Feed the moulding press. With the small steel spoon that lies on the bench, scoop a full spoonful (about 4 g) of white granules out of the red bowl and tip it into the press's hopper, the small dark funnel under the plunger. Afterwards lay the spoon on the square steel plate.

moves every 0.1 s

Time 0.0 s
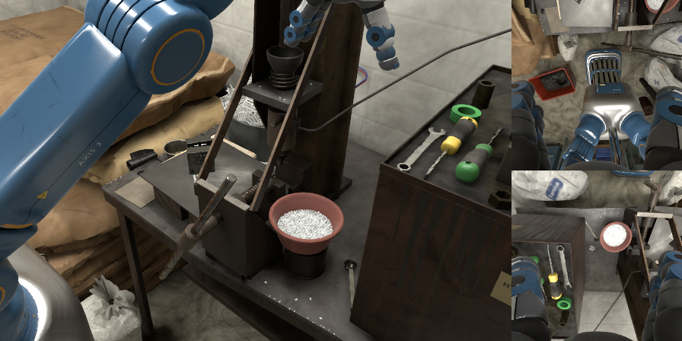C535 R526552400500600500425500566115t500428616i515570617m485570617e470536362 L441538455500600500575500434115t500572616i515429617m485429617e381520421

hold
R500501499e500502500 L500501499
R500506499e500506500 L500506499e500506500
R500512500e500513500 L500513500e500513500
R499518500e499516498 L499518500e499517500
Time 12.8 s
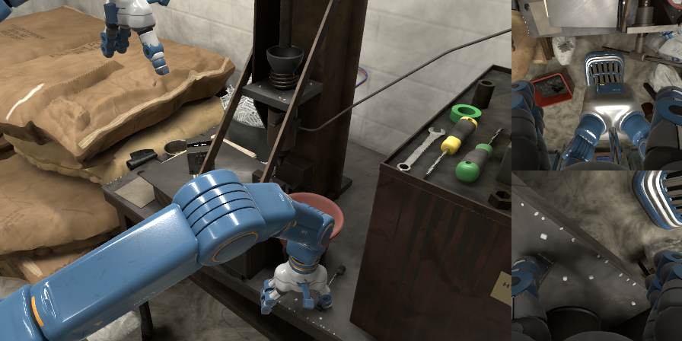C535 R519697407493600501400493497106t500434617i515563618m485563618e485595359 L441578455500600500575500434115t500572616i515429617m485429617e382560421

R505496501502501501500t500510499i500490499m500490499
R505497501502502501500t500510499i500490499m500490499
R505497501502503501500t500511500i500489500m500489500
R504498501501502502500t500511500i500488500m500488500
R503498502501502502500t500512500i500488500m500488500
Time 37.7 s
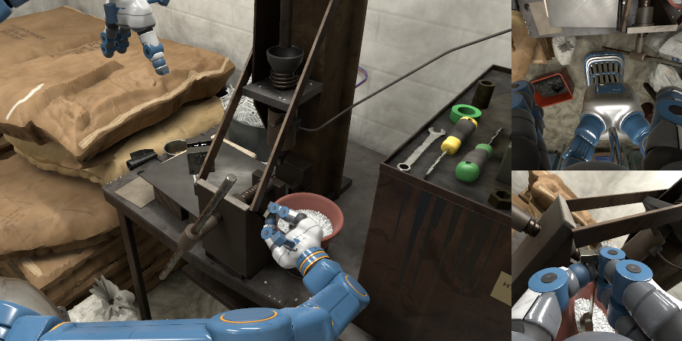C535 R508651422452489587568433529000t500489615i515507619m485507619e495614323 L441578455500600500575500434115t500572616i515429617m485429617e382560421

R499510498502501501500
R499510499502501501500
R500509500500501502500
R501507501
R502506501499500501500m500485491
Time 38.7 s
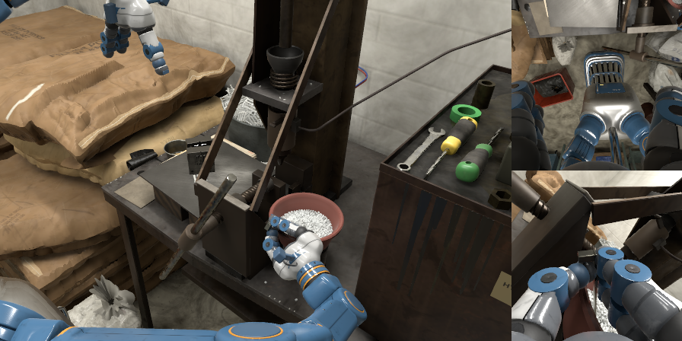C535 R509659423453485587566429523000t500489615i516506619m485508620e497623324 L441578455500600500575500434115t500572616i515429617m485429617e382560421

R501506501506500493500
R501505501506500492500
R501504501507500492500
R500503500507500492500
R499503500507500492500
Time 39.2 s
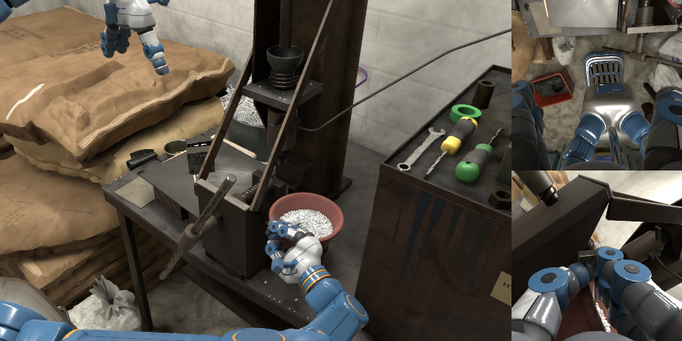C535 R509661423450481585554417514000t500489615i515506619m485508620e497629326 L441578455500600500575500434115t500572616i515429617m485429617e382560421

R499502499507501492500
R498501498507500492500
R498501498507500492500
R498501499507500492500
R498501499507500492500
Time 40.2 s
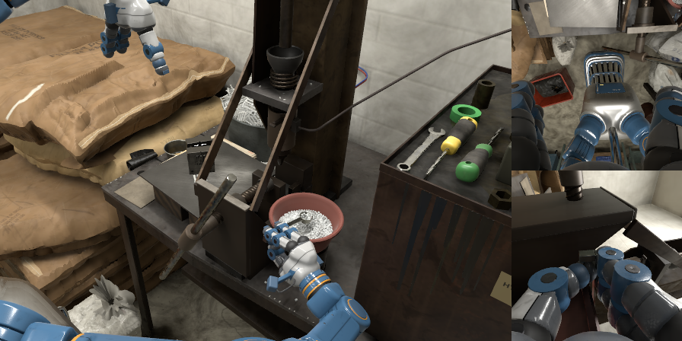C535 R508663422444475579525404488000t500489615i515507619m485507619e497637327 L441578455500600500575500434115t500572616i515429617m485429617e382560421

R498498498507500492500
R498496498506500492500
R498494498505500494500
R497491497504500496500
R497490497
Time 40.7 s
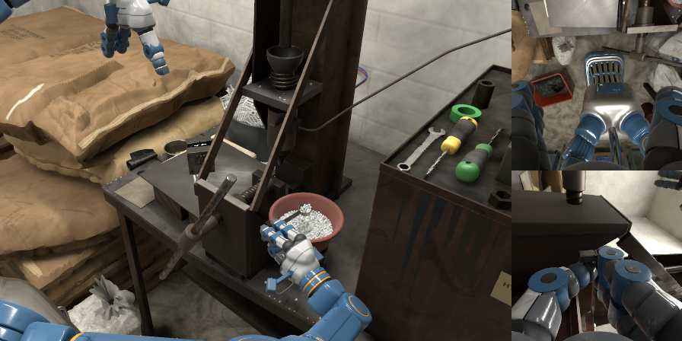C535 R506660421441475576514403479000t500489615i515507619m485507619e497636327 L441578455500600500575500434115t500572616i515429617m485429617e382560421

R498493499501500499500
hold
hold
hold
hold
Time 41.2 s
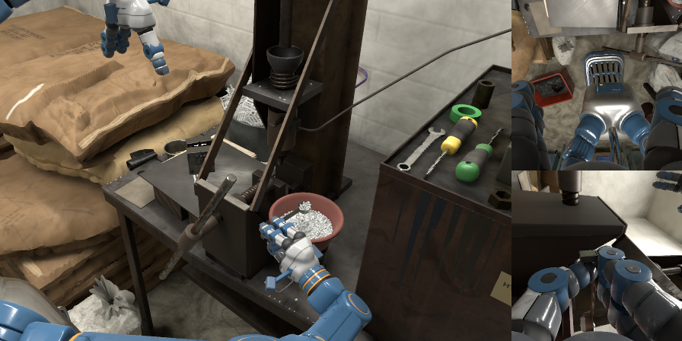C535 R506659421441475576514403479000t500489615i515507619m485507619e497635326 L441578455500600500575500434115t500572616i515429617m485429617e382560421

hold
hold
hold
hold
hold
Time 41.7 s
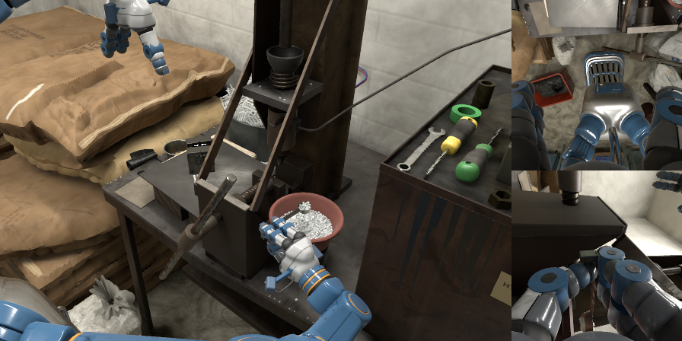C535 R506659421441475576514403479000t500489615i515507619m485507619e497635326 L441578455500600500575500434115t500572616i515429617m485429617e382560421

hold
hold
hold
hold
hold
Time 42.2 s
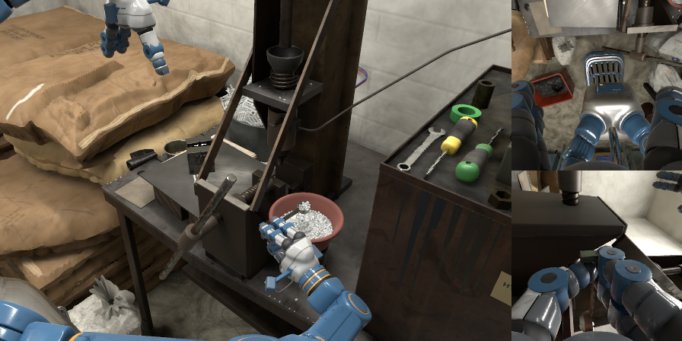C535 R506659421441475576514403479000t500489615i515507619m485507619e497635326 L441578455500600500575500434115t500572616i515429617m485429617e382560421

hold
hold
hold
hold
hold
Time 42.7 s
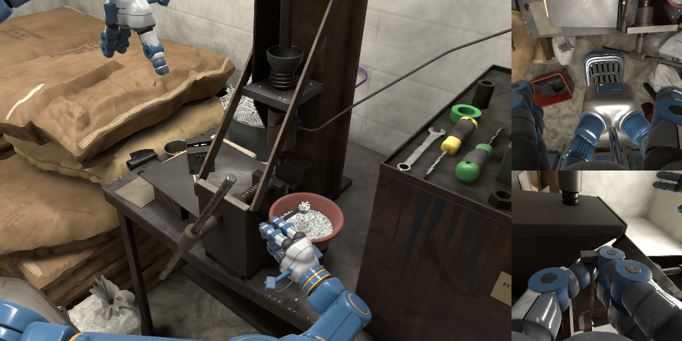C535 R506659421441475576514403479000t500489615i515508619m485507619e497635326 L441578455500600500575500434115t500572616i515429617m485429617e382560421

hold
hold
hold
Rt500514490i500489494m500484490
hold
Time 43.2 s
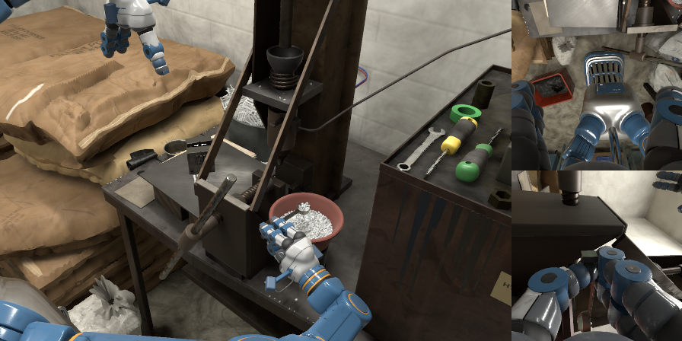C535 R506659421441475576514403479000t500489615i515507619m485507619e497635326 L441578455500600500575500434115t500572616i515429617m485429617e382560421

hold
hold
hold
hold
hold
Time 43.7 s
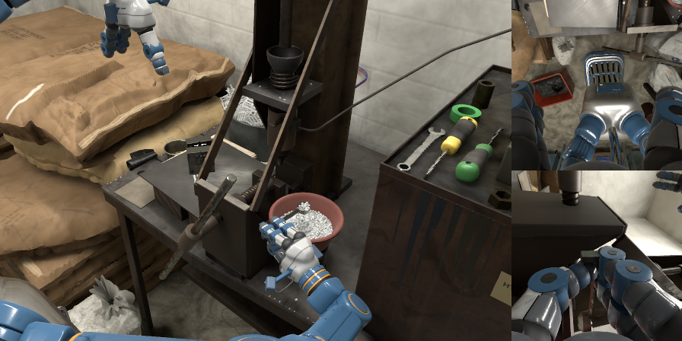C535 R506659421441475576514403479000t500489615i515508620m485507619e497635326 L441578455500600500575500434115t500572616i515429617m485429617e382560421

hold
hold
hold
hold
hold
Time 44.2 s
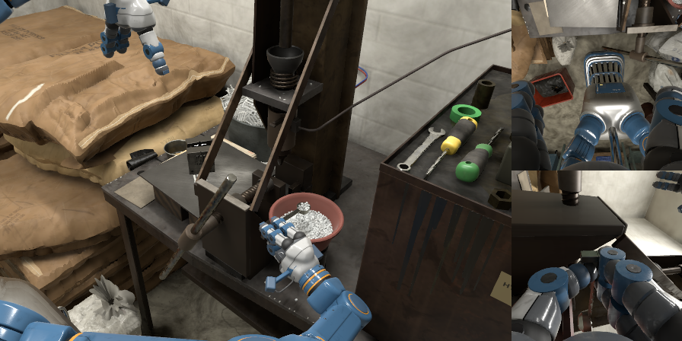C535 R506659421441475576514403479000t500489615i515508620m485507619e497635326 L441578455500600500575500434115t500572616i515429617m485429617e382560421

hold
hold
hold
hold
hold
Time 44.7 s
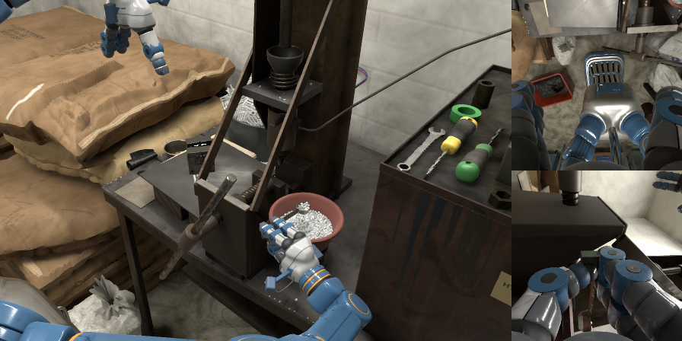C535 R506659421441475576514403479000t500489615i515508620m485507619e497635326 L441578455500600500575500434115t500572616i515429617m485429617e382560421

hold
hold
hold
hold
hold
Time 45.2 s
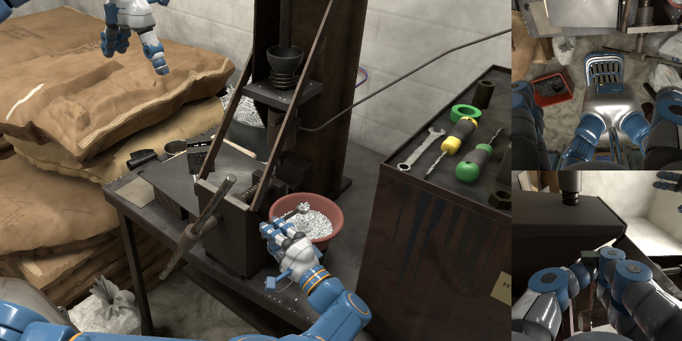C535 R506659421441475576514403479000t500489615i515508620m485507619e497635326 L441578455500600500575500434115t500572616i515429617m485429617e382560421

hold
Rt500513491i500487493m500483489
hold
hold
hold
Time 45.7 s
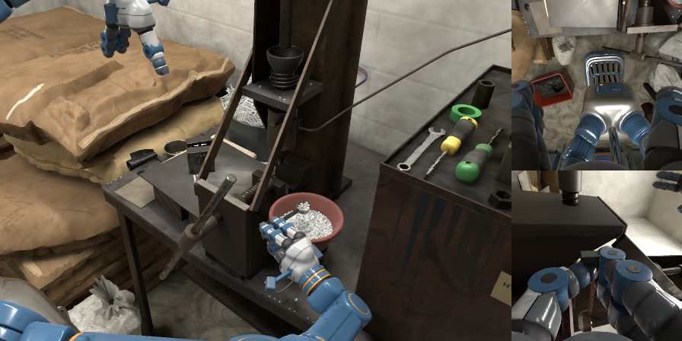C535 R506659421441475576514403479000t500489615i515508620m485507619e497635326 L441578455500600500575500434115t500572616i515429617m485429617e382560421

hold
hold
R500499499498500501500
R501498498496500503500
R501497497494500506500
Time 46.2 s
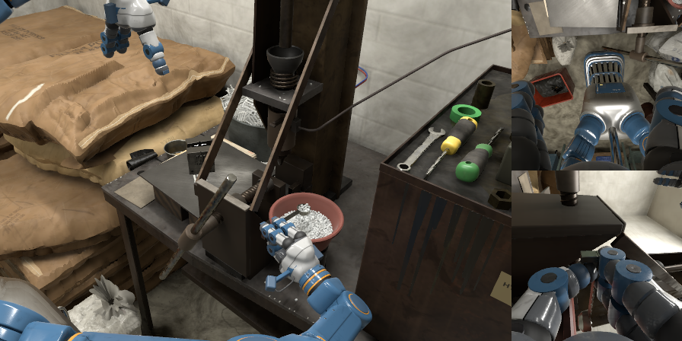C535 R506659420442476577517403483000t500489615i515508620m485507619e497633326 L441578455500600500575500434115t500572616i515429617m485429617e382560421

R501496496493500508500
R502495496492500509500
R502496496491500509500
R502496497491500509500
R502496499491500509500
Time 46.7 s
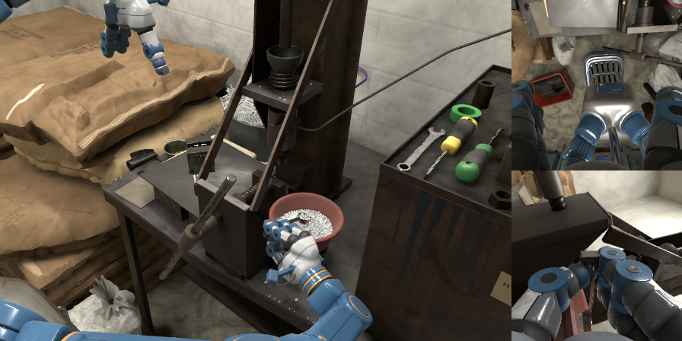C535 R508657419446479581534406498000t500489615i515508620m485507619e497628322 L441578455500600500575500434115t500572616i515429617m485429617e382560421

R502496499491500509500
R502496499492500509500
R503495499492500509500
R502496500491500509500
R502496500491500509500
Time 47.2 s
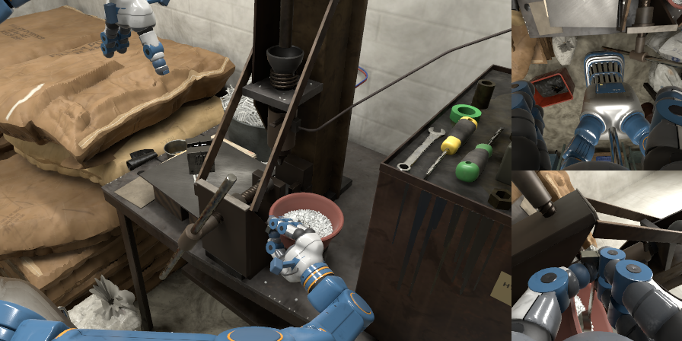C535 R509655418449483585550415514000t500489615i515508620m485507619e496622321 L441578455500600500575500434115t500572616i515429617m485429617e382560421

R503497500492500509500
R503498500491500509500
R503501501491499508500
R504502501491498507500
R504503501491498507500
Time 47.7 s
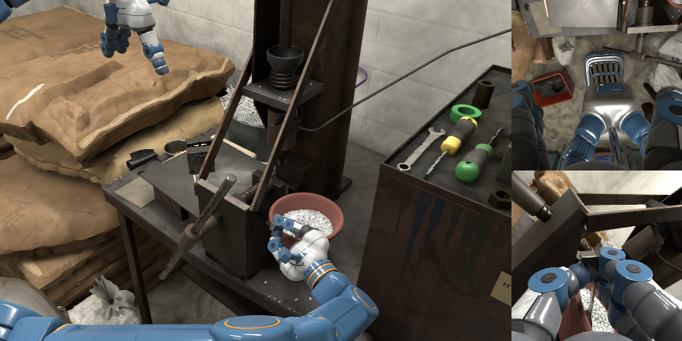C535 R511655419450490586563427528000t500489615i515508620m485507619e496618323 L441578455500600500575500434115t500572616i515429617m485429617e382560421

R504504502493499505500
R503506501494499503500
R502506501496498501500
R502505501499498499500
R502506501501499497500
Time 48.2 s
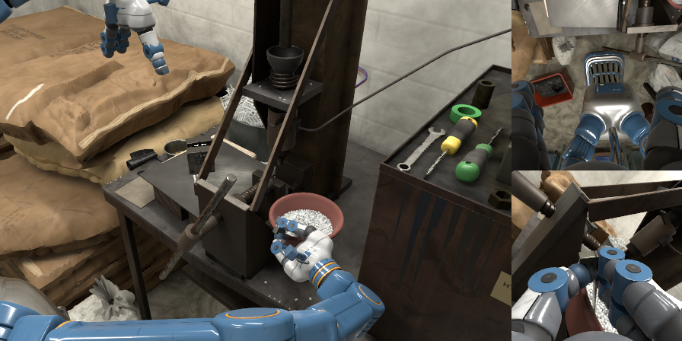C535 R513658420447494585564431535000t500489615i515507619m485508620e496618326 L441578455500600500575500434115t500572616i515429617m485429617e382560421

R503505501502499496500t500513492i501489494m499481488
R503505501504499494500
R502505502506500493500
R501504502507501493500
R500504500508502494500
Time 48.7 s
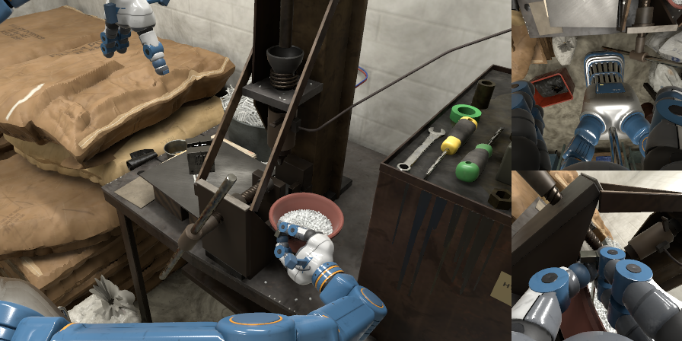C535 R513660420446492584555421527000t500489615i516508620m485507619e497623328 L441578455500600500575500434115t500572616i515429617m485429617e382560421

R500502499510502494500
R499502499511503494500
R498502499511503494500t500513491i501487493
R497501498511502493500
R497501498510501492500
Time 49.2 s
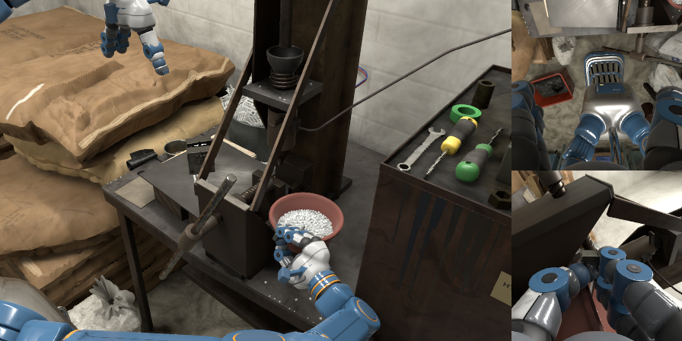C535 R513662420448481584545411508000t500489615i515509620m484506619e497630326 L441578455500600500575500434115t500572616i515429617m485429617e382560421

R496501499509500491500
R496502500508500490500
R496501500509500490500
R495501500509500491500
R495501500508500491500
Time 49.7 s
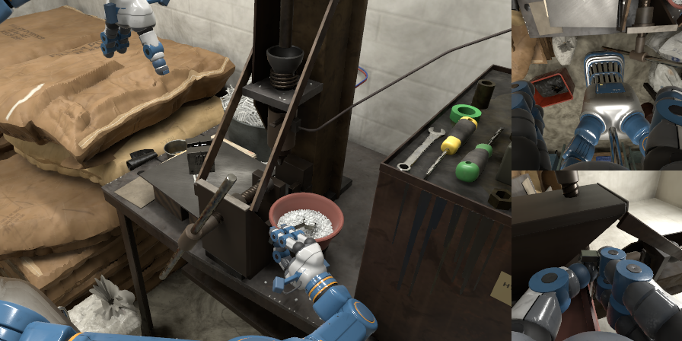C535 R510663420445478580528404492000t500489615i515509620m484506619e497634326 L441578455500600500575500434115t500572616i515429617m485429617e382560421

R495499500508500491500
R494497501508499491500
R495495501507500493500
R495494500505500495500
R495492500i501486492m500484490
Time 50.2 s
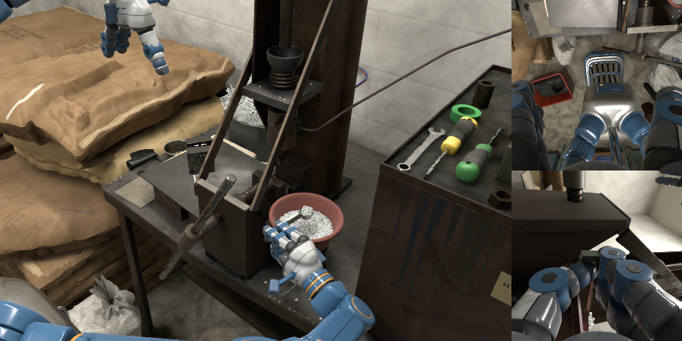C535 R508661420441476577515403481000t500489615i515509620m484506619e497636326 L441578455500600500575500434115t500572616i515429617m485429617e382560421

R496490500501500499500
R498494500
hold
hold
hold
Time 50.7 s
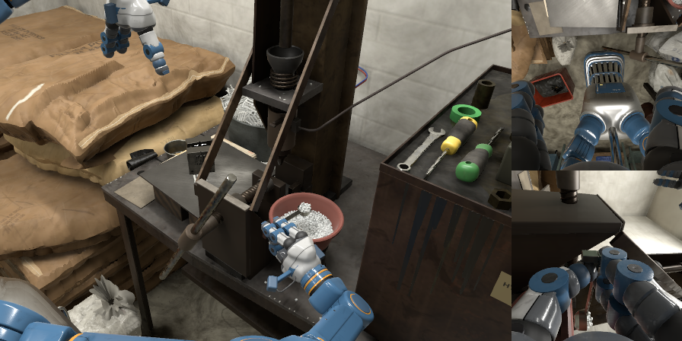C535 R507659420441476577514403480000t500489615i515509620m484506619e497634325 L441578455500600500575500434115t500572616i515429617m485429617e382560421

hold
hold
R500498500 L500498500
R499494500e500494501 L500495500e500495500
R499490500e500489501 L499491499e498489500
R500486500e500486501 L499486499e498485500
